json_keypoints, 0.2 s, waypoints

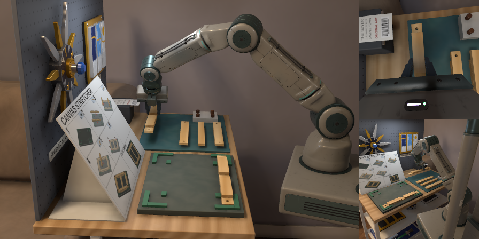R 699 -56 876, 18 -48 -86, -94 -33 -1, 29. Camera 60 1344 1386, 33 -88 -33, -93 -36 2
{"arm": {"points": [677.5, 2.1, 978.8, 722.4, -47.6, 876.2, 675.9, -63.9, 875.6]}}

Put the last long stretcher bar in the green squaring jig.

{"arm": {"points": [654.6, 48.9, 997.3, 695.7, -2.9, 895.3, 658.6, -15.8, 894.4]}}
